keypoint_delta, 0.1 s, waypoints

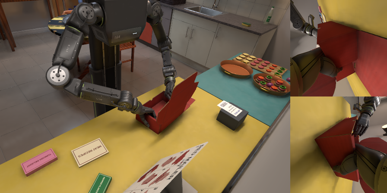R 81 695 679, 40 83 -38, 67 2 74, 5, tips 11 26 105, 17 44 103, 4 44 104, -10 44 101, -23 45 92. L 233 668 841, 64 50 -59, 69 -2 73, 0, tips 11 -37 102, 18 -47 107, 4 -45 106, -8 -28 96, -23 -40 92. Base. Camera 718, 5 61 79, 100 -8 0

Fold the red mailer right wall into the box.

R497508500511498504504497497t501500500i499500500m500499500r500499500l500500500 L502499497497511504497511504t499474484i497525488m501512493r498492505l500500500 B500500500
